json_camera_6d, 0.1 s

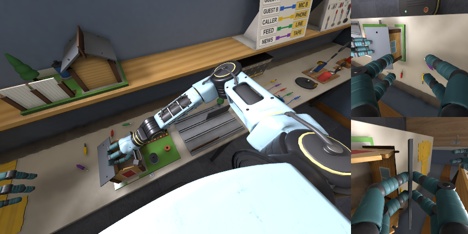R -258 171 478, -79 59 16, -43 -35 -83, 0, tips 18 -6 130, 19 9 130, -19 8 131, -19 -6 131. L -456 213 348, 45 33 83, -78 60 18, 49, tips 19 33 131, 19 -33 131, -19 -33 131, -19 33 131. Base. Head -26 54. Camera 1410, 0 -58 -81
{"right": {"position": [-0.258, 0.171, 0.478], "rotation": [0.435, 0.729, -0.528, -0.431, -0.347, -0.833], "gripper": 0.000, "thumb": [0.018, -0.006, 0.130], "index": [0.019, 0.009, 0.130], "middle": [-0.019, 0.008, 0.131], "ring": [-0.019, -0.006, 0.131]}, "left": {"position": [-0.456, 0.213, 0.348], "rotation": [0.438, 0.731, -0.523, -0.780, 0.598, 0.184], "gripper": 0.049, "thumb": [0.019, 0.033, 0.131], "index": [0.019, -0.033, 0.131], "middle": [-0.019, -0.033, 0.131], "ring": [-0.019, 0.033, 0.131]}, "base": [0.000, 0.000, 0.000], "head": [-0.456, 0.949]}

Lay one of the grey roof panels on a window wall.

{"right": {"position": [-0.258, 0.171, 0.480], "rotation": [0.437, 0.729, -0.526, -0.430, -0.344, -0.835], "gripper": 0.000, "thumb": [0.018, 0.015, 0.118], "index": [0.019, -0.023, 0.109], "middle": [-0.019, -0.026, 0.107], "ring": [-0.019, 0.025, 0.108]}, "left": {"position": [-0.456, 0.213, 0.348], "rotation": [0.438, 0.731, -0.523, -0.780, 0.599, 0.184], "gripper": 0.050, "thumb": [0.018, 0.033, 0.131], "index": [0.019, -0.033, 0.131], "middle": [-0.019, -0.033, 0.131], "ring": [-0.019, 0.033, 0.131]}, "base": [0.000, 0.000, 0.000], "head": [-0.455, 0.948]}
